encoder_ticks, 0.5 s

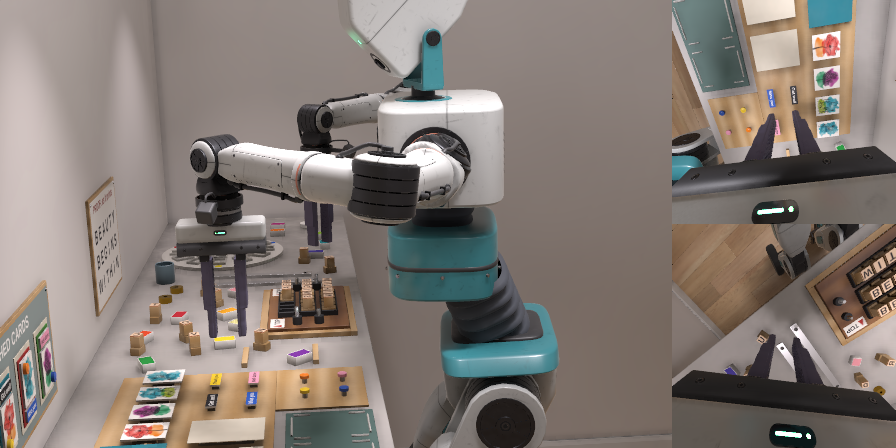R joints 110 81 -107 136 94 -89 92, 306 -308 911, 0 1 -100, 60 80 1, 32. L joints 128 81 -121 119 -82 93 -44, 359 380 942, 0 0 -100, 99 15 0, 31. Torso joints 326. Base. Camera 24 1796 1422, 11 -97 -22, -99 -11 -4
3305,2965,828,3598,3123,1031,3091,32,3505,2969,669,3405,1117,3104,1543,31,326,0,0,2048

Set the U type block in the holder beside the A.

3266,3084,825,3588,3065,1026,3289,32,3505,2968,669,3406,1117,3105,1543,31,326,0,0,2048
